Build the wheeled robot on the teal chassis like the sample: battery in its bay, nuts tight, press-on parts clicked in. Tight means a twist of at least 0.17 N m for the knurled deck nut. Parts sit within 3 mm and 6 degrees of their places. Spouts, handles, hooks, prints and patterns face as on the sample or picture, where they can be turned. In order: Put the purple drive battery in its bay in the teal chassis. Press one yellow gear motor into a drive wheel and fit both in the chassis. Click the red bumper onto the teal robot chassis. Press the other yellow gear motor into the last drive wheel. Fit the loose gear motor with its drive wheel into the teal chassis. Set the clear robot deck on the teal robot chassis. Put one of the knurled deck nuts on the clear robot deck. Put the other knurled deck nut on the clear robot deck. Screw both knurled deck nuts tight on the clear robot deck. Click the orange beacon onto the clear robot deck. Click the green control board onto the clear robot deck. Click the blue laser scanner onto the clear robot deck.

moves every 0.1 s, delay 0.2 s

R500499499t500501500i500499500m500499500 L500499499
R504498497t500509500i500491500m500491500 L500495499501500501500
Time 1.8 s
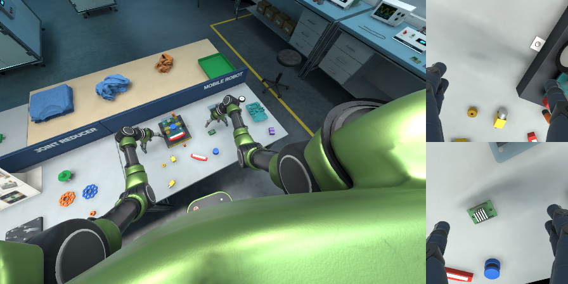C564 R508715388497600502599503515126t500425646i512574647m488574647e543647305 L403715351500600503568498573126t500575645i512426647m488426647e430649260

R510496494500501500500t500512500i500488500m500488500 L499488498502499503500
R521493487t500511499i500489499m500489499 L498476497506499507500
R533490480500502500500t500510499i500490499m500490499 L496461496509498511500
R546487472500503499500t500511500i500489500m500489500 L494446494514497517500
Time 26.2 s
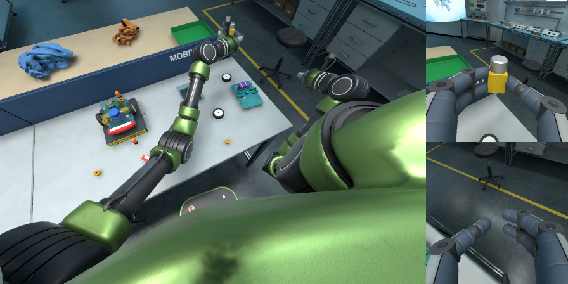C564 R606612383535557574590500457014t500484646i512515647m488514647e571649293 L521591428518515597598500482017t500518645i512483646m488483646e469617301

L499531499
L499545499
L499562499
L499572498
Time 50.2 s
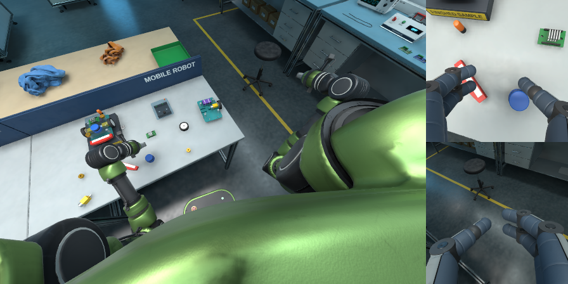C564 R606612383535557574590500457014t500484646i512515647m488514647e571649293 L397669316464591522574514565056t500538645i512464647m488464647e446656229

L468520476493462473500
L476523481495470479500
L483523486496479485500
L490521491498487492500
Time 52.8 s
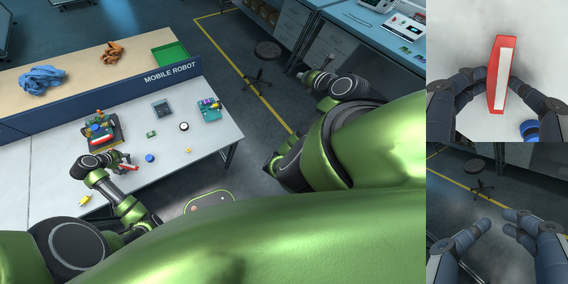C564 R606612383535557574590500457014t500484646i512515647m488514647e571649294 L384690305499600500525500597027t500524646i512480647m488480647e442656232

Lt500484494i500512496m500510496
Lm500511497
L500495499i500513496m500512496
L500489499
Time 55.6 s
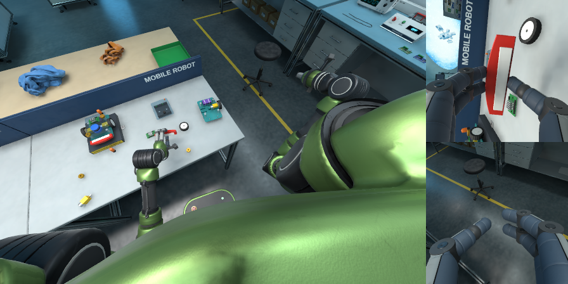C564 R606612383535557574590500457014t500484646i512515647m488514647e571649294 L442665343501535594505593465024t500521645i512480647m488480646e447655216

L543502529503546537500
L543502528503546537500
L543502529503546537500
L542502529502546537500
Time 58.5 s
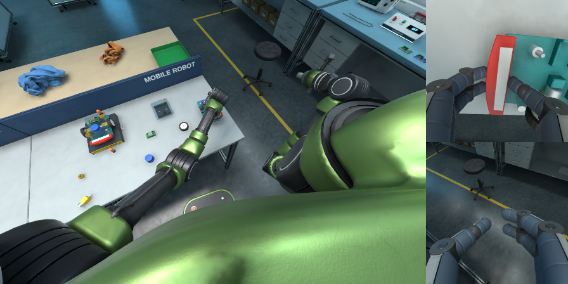C564 R606612383535557574590500457014t500484646i512515647m488514647e571649293 L503683382502600496464505593024t500521645i512480647m488480646e472629289

L500505499
L500505499
L499505499
L499505499
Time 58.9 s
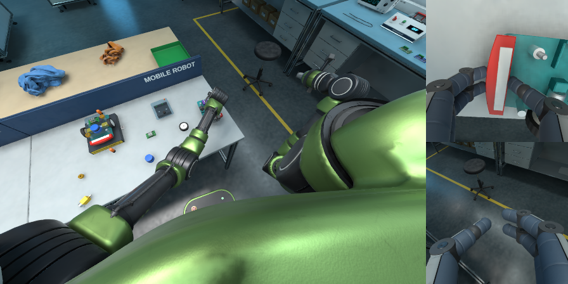C564 R606612383535557574590500457014t500484646i512515647m488514647e571649293 L503685382502600494464507593024t500521645i512481647m488480646e472628290

L499504498
hold
hold
hold
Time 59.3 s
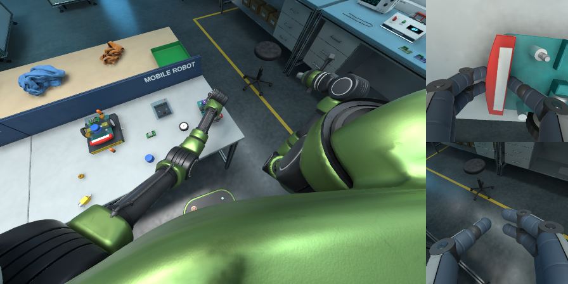C564 R606612383535557574590500457014t500484646i512515647m488514647e571649293 L502686382502600494464506593024t500521645i512480647m488480646e472628290

L499500498t500493498i500507498m500506498
L499499498t500501500i500501500m500501500
L499498498t500502500i500499500m500499500
L499496499t500503500i500497500m500497500
L499493499t500503500i500496500m500496500
L499489500501500500500t500505500i500493500m500495500
L498485502t500503501i500495500m500496500
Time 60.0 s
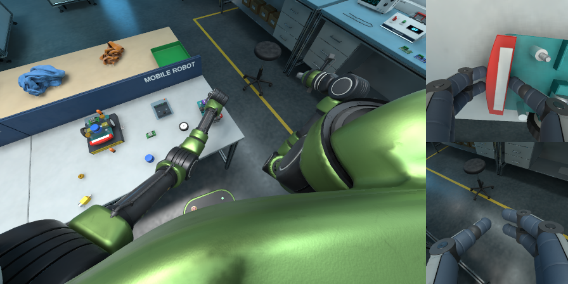C564 R606612383535557574590500457014t500484646i512515647m488514647e571649293 L502685382502600494464507593029t500524645i512478647m488478647e472628290

L496484507502500500500m500497500
L493487515504500501500t500501500
L491493521505501501500
L491498520505501501500
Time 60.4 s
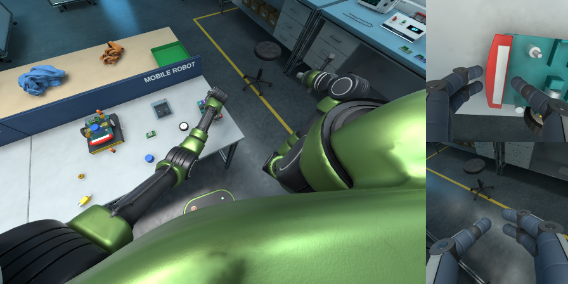C564 R606612383535557574590500457014t500484646i512515647m488514647e571649293 L502681384502600495464505593038t500528646i512473647m488473647e472627291

L493500515
L495501508502500501500
hold
hold
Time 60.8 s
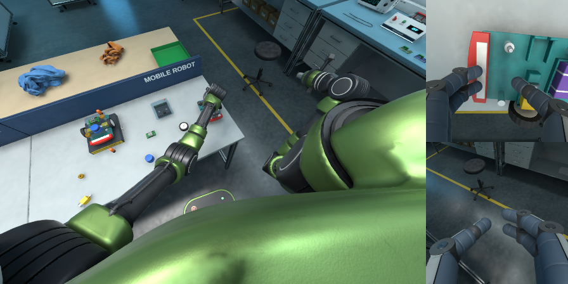C564 R606612383535557574590500457014t500484646i512515647m488514647e571649293 L499681390501600499464501593039t500528645i512472647m488473647e472625293

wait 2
L500500499
L500501499
L500503499
L499505499
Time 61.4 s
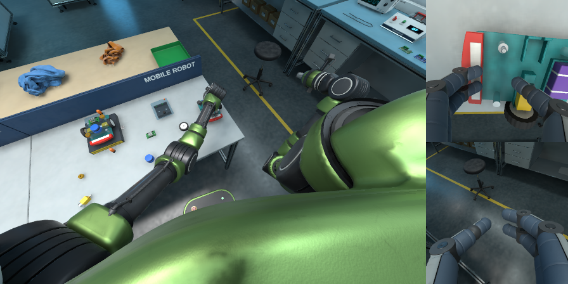C564 R606612383535557574590500457014t500484646i512515647m488514647e571649293 L499681391500600500464500593039t500528645i512472647m488473647e472624294

L499506499
L499508499
L499510499
L499512499
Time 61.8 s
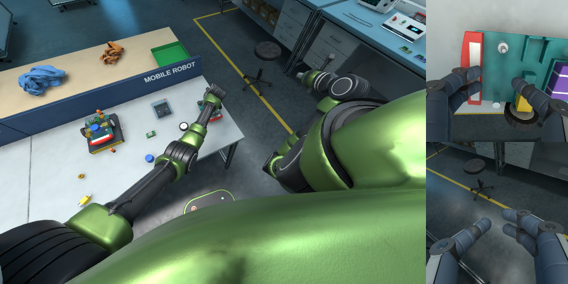C564 R606612383535557574590500457014t500484646i512515647m488514647e571649293 L499682391500600500464500593039t500528645i512472647m488473647e472624295

L499514498i500501500
L499516498
L499517498
L499518498
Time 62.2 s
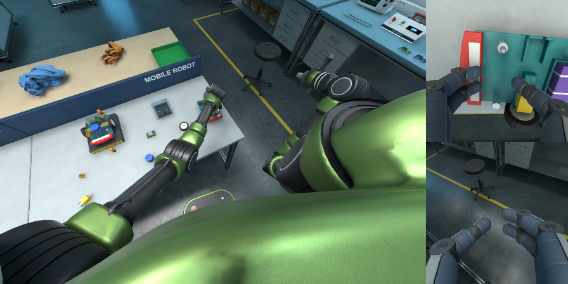C564 R606612383535557574590500457014t500484646i512515647m488514647e571649294 L499682392501600499465501593039t500528645i512472646m488472646e473623296

L499519499i500502502m500500502
hold
hold
Li500502503m500500503
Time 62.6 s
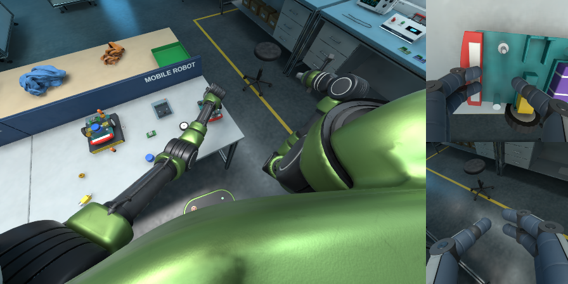C564 R606612384535557574590500457014t500484646i512515647m488514647e571650295 L499683393501600499465502594039t500528645i512472645m488472645e473622298

hold
L499519498
Li500503503
L499517498t500506500i500496503m500494503
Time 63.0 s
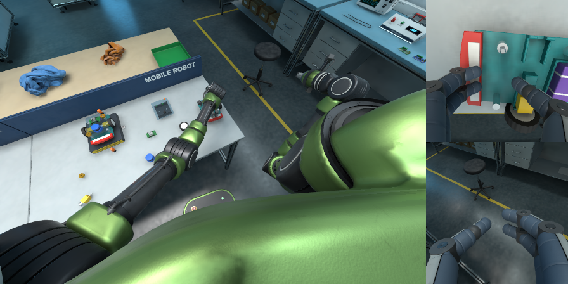C564 R606612384535557574590500457014t500484646i512515647m488514647e571650295 L499682393501600498465502594040t500528645i512471646m488472646e473622298

L499513498m500493503
L497507496504498499500i500494503m500492503
L494499493507495496500m500492502
L488490487512489490500i500494502m500491501
L480482479516483483500m500492501
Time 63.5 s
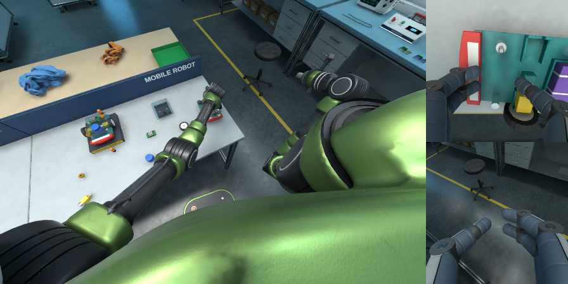C564 R606612383535557574590500457014t500484646i512515647m488514647e571649294 L499682392502600499464501593047t500534645i512470647m488470647e472624295

L471476471520476475500i500493501m500498499
L462474465521470469500i500499499m500503499
L456477461520465464500i500502498
L452480459518462461500m500503499
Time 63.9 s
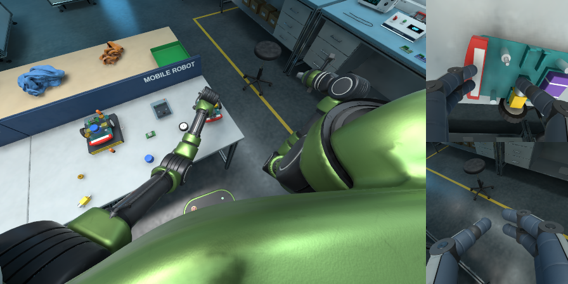C564 R605612383535557574590500457014t500484646i512515647m488514647e571649293 L493677386519597518446495584053t500534645i512464649m488463648e462640277

L451483457515460459500
L450484456512459458500
L449485454509459458500
L448486454508459458500
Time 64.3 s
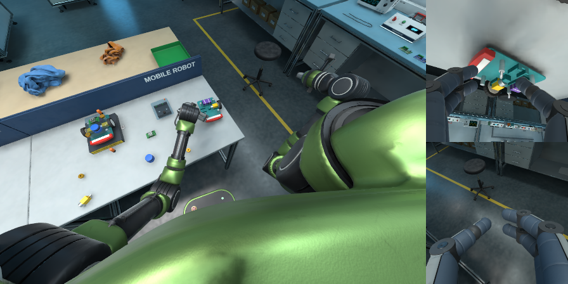C564 R606612383535557574590500457014t500484646i512515647m488514647e571649293 L480671375542577549418510556050t500534645i512467647m488467647e451652254

L448487454507458458500
L449488454506458458500
L449489454505457459500
L449490454505457459500
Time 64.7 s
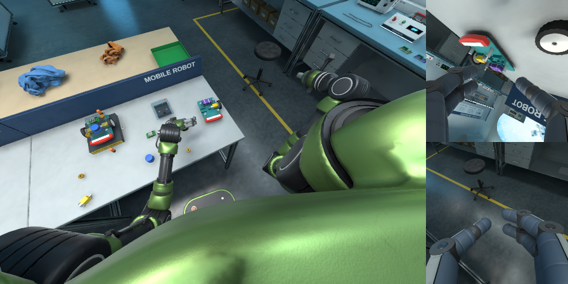C564 R606612383535557574590500457014t500484646i512515647m488514647e571649294 L463666361543550575414547518050t500534645i512467647m488467647e446656232

L449491454505456460500
L449492454505456460500
L450493454504455461500
L450494455505455461500
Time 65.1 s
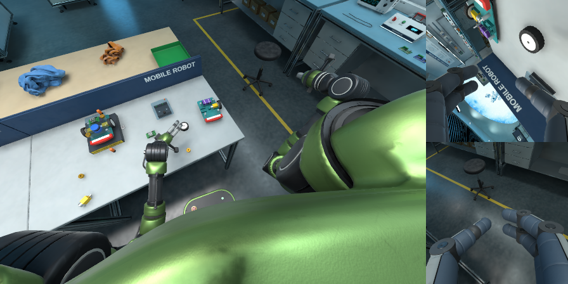C564 R606612383535557574590500457014t500484646i512515647m488514647e571649294 L447662347521530593442581487050t500534645i512467647m488467647e446655213

L450494456505455462500
L450495456506454463500
L451496457507453463500
L451497458507453464500
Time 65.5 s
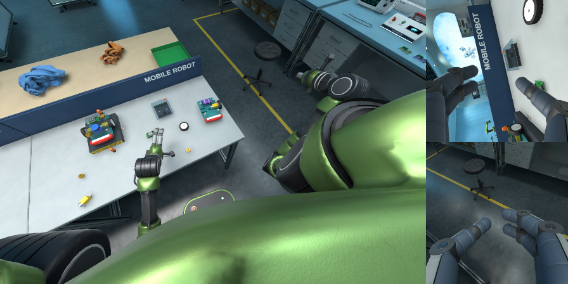C564 R606612383535557574590500457014t500484646i512515647m488514647e571649294 L430660334484524596492596475050t500534645i512467647m488467647e449651200

L452498459508452465500
L452498460509452466500
L453500460510452467500
L453500462511451467500
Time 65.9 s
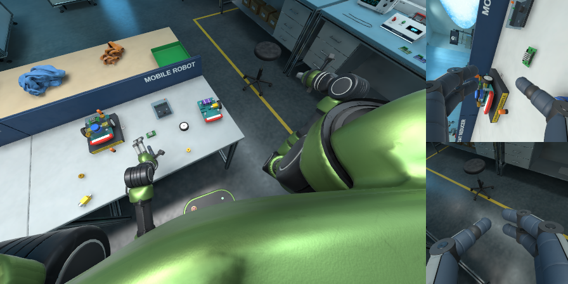C564 R606612383535557574590500457014t500484646i512515647m488514647e571649294 L414659320448530580539592491050t500534645i512467647m488467647e453649196

L452497465513451468500
L450493470515451470500
L449491473517452471500
L450491474518452472500
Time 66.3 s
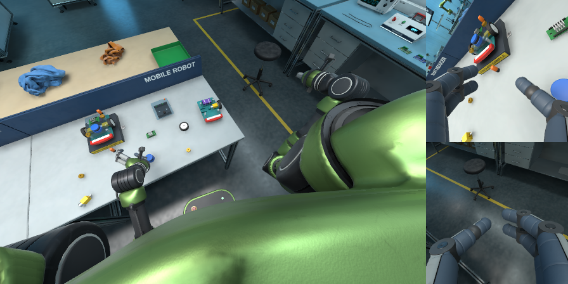C564 R606612383535557574590500457014t500484646i512515647m488514647e571649294 L398659308426545550564571531050t500534645i512467647m488467647e458650200

L452497471518452472500
L456505465517451472500
L459512460516451472500
L461515457516451472500
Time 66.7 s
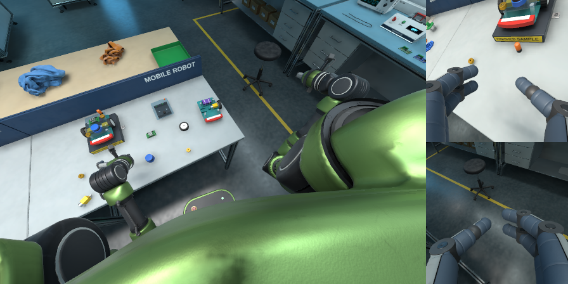C564 R606612383535557574590500457014t500484646i512515647m488514647e571649294 L383657299424562520553541574050t500534645i512467647m488467647e459653211

L461516458516451472500
L460514460517451472500
L458512462518450473500
L456510463519450473500
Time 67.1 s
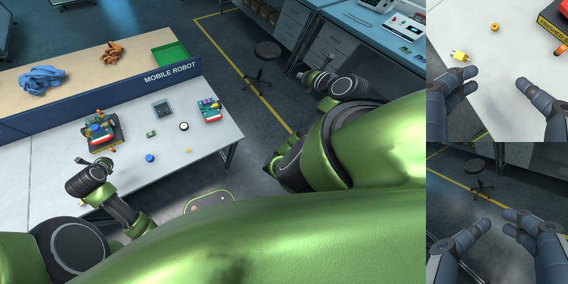C564 R606612383535557574590500457014t500484646i512515647m488514647e571649294 L370662285443582497514514598050t500534645i512467647m488467647e456655221

L455511463520451473500
L455512463520451473500
L457515465519454474500
L461520468517458476500
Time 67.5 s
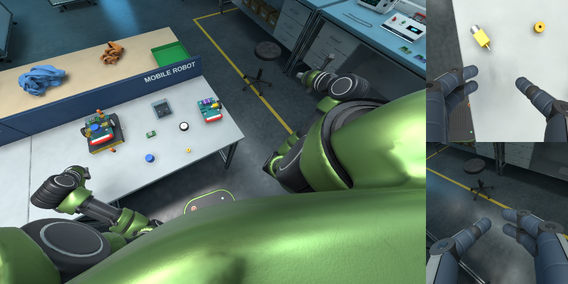C564 R606612383535557574590500457014t500484646i512515647m488514647e571649294 L357667273475596493462496592050t500534645i512467647m488467647e444656230

L468524473514465479500
L476526479511473484500
L485525486507482489500
L492521492
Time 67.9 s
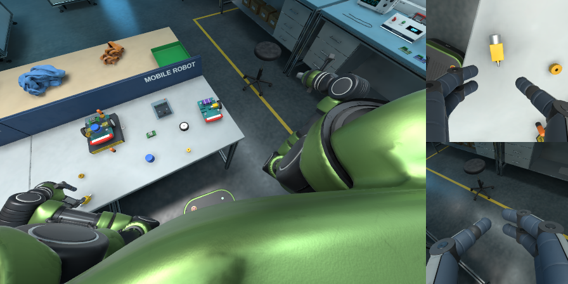C564 R606612383535557574590500457014t500484646i512515647m488514647e571649294 L346673264502600507425497566050t500534645i512467647m488467647e434655232

L497514496
L499508498
L500503499
hold
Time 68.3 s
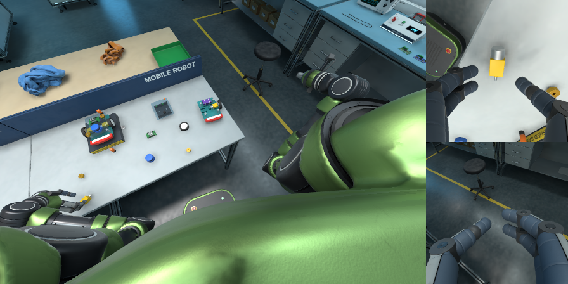C564 R606612383535557574590500457014t500484646i512515647m488514647e571649294 L343680262508599512417500556050t500534645i512467647m488467647e433655231

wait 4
L501500500
hold
hold
hold
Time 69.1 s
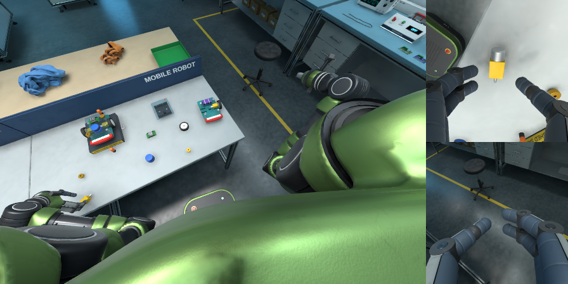C564 R606612383535557574590500457014t500484646i512515647m488514647e571649294 L343680262507599512417500556050t500534645i512467647m488467647e433655231

L500504498t500496500i500504500m500504500
L500509497i500505500m500505500
L500514497t500496500i500505500m500505500
L500517498t500496500i500505500m500505500
L500516499t500496500i500505500m500505500
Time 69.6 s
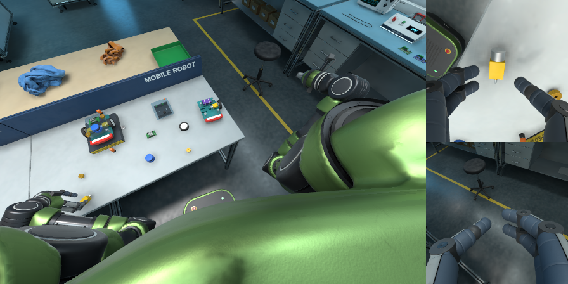C564 R606612383535557574590500457014t500484646i512515647m488514647e571649294 L344682262508599511417500556044t500531645i512470647m488470647e434655231

L500514499t500496500i500505500m500505500
L500510499t500496500i500505500m500505500
L500506499t500496500i500505500m500505500
Lt500496500i500505500m500505500
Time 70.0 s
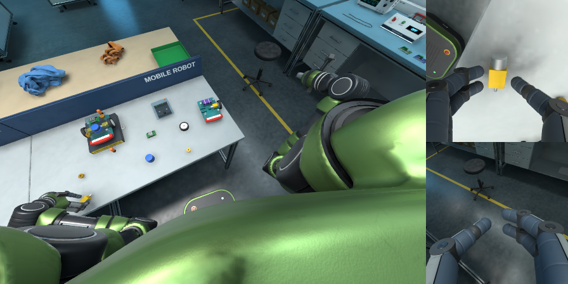C564 R606612383535557574590500457014t500484646i512515647m488514647e571649294 L343687261508599511417500556034t500526645i512476647m488476647e436655231

Lt500496500i500505500m500505500
Lt500496500i500505500m500505500
Lt500496501i500506500m500505500
Lt500501500i500501500m500501500
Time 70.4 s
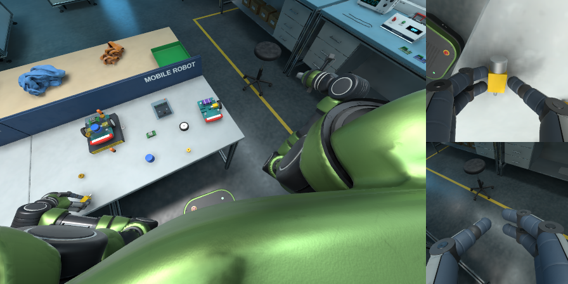C564 R606612383535557574590500457014t500484646i512515647m488514647e571649294 L343688261507599512417500556023t500522645i512481647m488481647e436655231

Lt500487495i500510496m500510496
Lt500473487i500520491m500520491
Lt500465480i500528486m500528486
hold
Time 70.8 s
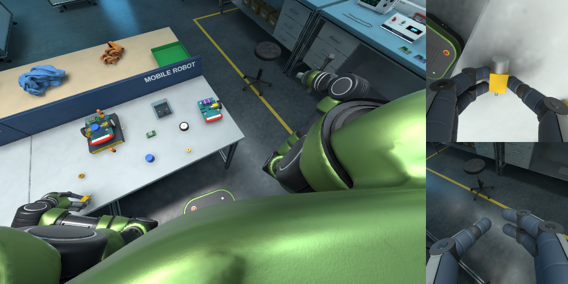C564 R606612383535557574590500457014t500484646i512515647m488514647e571649294 L343688261507599511417500556018t500519645i512484647m488484646e436655231

L501496499i500529486m500529486
L502491501500501500500t500468482
L506484505500506502500i500529485
L512478511500512505500
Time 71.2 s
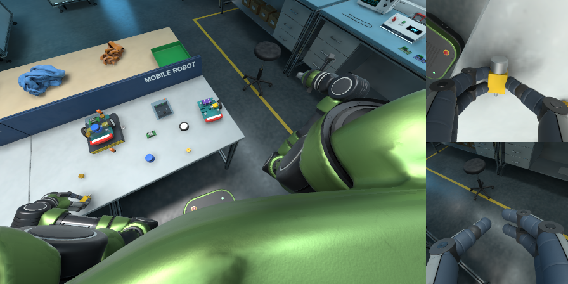C564 R606612383535557574590500457014t500484646i512515647m488514647e571649294 L344687261508599511417500556017t500518644i512484647m488484646e436655231

L522474520499522509500
L532473529498531512500
L542474538498540515500
L548476544498546518500
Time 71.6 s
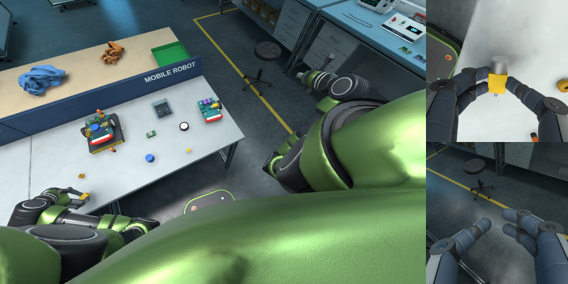C564 R606612383535557574590500457014t500484646i512515647m488514647e571649294 L349680267502600509430495571017t500518644i512484646m488484646e439656231

L552480547499550520500
L554482548501552520500
L555484548502553520500
L555485549504553520500
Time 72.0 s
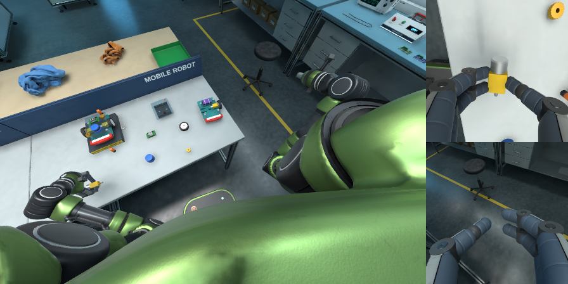C564 R606612383535557574590500457014t500484646i512515647m488514647e571649294 L364673282486598510477487597017t500518644i512484646m488484646e448656228

L556487549506553520500
L556489550508552520500
L557490551511552520500
L557492552513552519500
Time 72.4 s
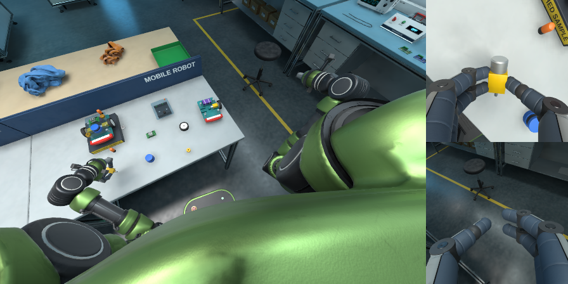C564 R606612383535557574590500457014t500484646i512515647m488514647e571649294 L381669298474593526537485592017t500518644i512484646m488484646e454655224

L558493552516551518500
L558494553518551517500
L558496554521550515500
L559498556523549513500
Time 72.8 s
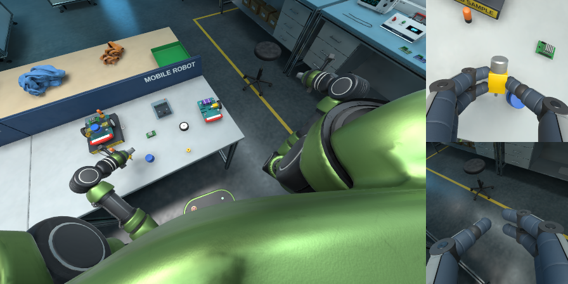C564 R606612383535557574590500457014t500484646i512515647m488514647e571649294 L399666316477582553583487555017t500518644i512484646m488484646e455655220

L559500556525547511500
L559502557527546508500
L558503557528544504500
L558505558528542501500t500469483m500529485
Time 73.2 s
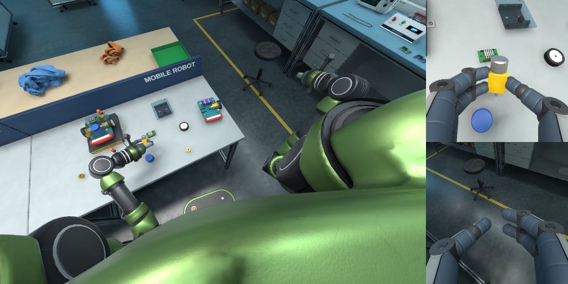C564 R606612383535557574590500457014t500484646i512515647m488514647e571649294 L419666334502563578600493503017t500518644i512484646m488484646e450656224

L557507558528539497500
L556510557527536493500
L551515552523531490500
L545520546519526489500
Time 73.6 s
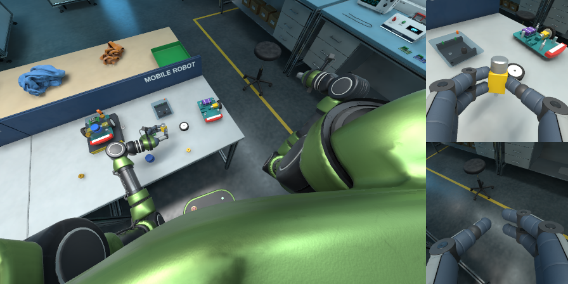C564 R606612383535557574590500457014t500484646i512515647m488514647e571649294 L438667353539538584591499459017t500518644i512484646m488484646e441655238

L535523535514519490500
L525524525509513493500
L514520514505507496500
L506516506
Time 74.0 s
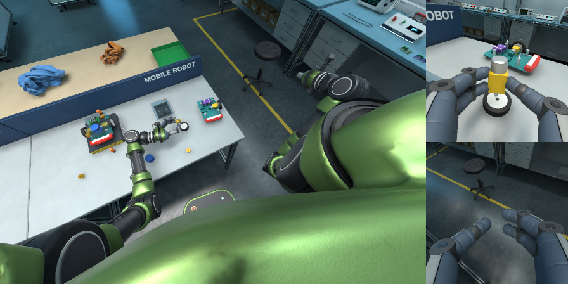C564 R606612383535557574590500457014t500484646i512515647m488514647e571649293 L451674366562517577578499437017t500518644i512484646m488484646e435652255

L502510501
hold
hold
hold
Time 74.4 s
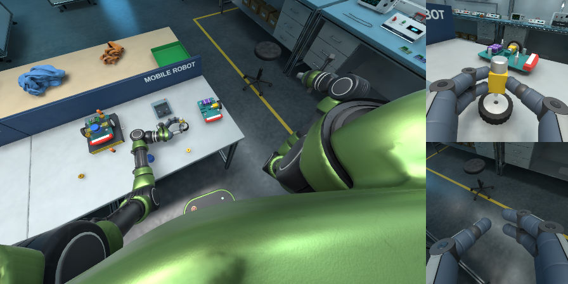C564 R606612383535557574590500457014t500484646i512515647m488514647e571649293 L453678368564515575576500435017t500518644i512484646m488484646e434650259

hold
hold
hold
L499499498
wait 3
L499501498
L500503498501500499500
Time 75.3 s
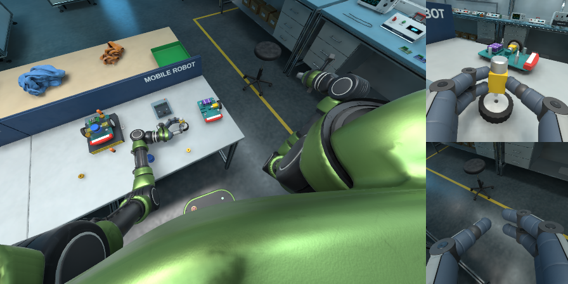C564 R606612383535557574590500457014t500484646i512515647m488514647e571649293 L453678368564515575576500435017t500518644i512484646m488484646e434650258

L500505498
L500506498
L500506498501500500500
L500507498t500469484i500530484
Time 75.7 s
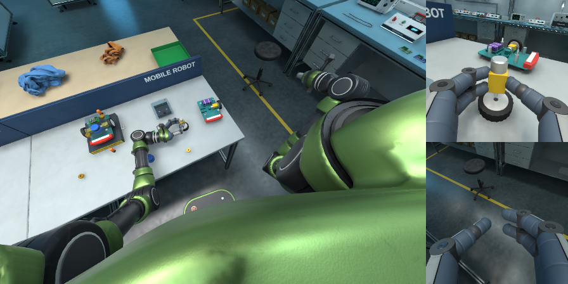C564 R606612383535557574590500457014t500484646i512515647m488514647e571649293 L453680367564514575576499435017t500518644i512484646m488484646e434650259

L500507498
L500507499501500500500
L500507499
L500507499
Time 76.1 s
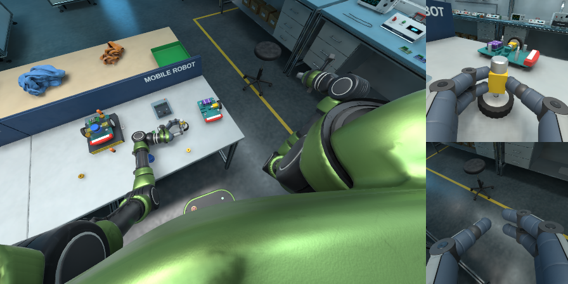C564 R606612383535557574590500457014t500484646i512515647m488514647e571649293 L453682367564514576576500435017t500518644i512484646m488484646e434650259

L500506499
L500507499
L500506499
L499507498
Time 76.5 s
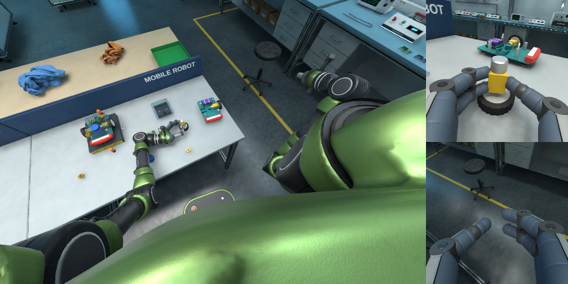C564 R606612383535557574590500457014t500484646i512515647m488514647e571649293 L453684367564513576576500435017t500518644i512484646m488484646e434650260

L499510498
L499512498
L500513499
L500515498t500467481i500528486m500528486
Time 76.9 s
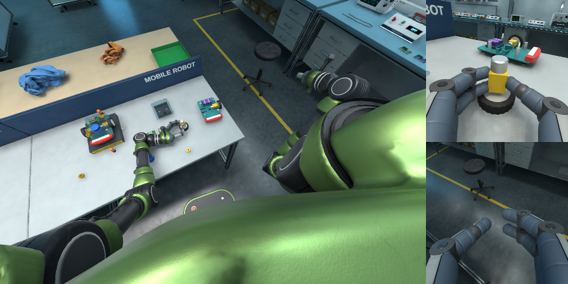C564 R606612383535557574590500457014t500484646i512515647m488514647e571649294 L453685368564512576576501435017t500518644i512484646m488484646e433650262

L500517498
L500519498
L499522498497500501500
L499501501499500500500
